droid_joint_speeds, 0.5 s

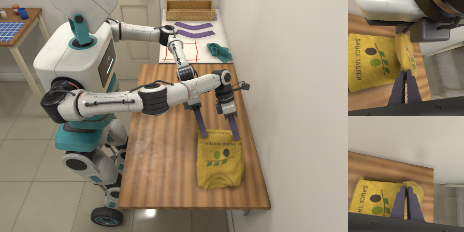R joints 100 3 -116 54 -97 79 49, 665 -135 142, 35 -36 -86, -1 -92 38, 7. L joints 80 16 -87 91 66 -49 87, 534 -132 140, 34 -59 -73, 0 -78 63, 6. Torso joints 359. Base. Camera 458 -787 956, -5 68 -74, 100 7 0

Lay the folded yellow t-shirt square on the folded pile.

[-0.10, -0.08, 0.04, -0.11, 0.02, -0.09, 0.01, 0.95, -0.06, 0.14, -0.04, 0.08, -0.03, 0.04, -0.05, 0.95, 0.000, 0.000, 0.000, 0.000]
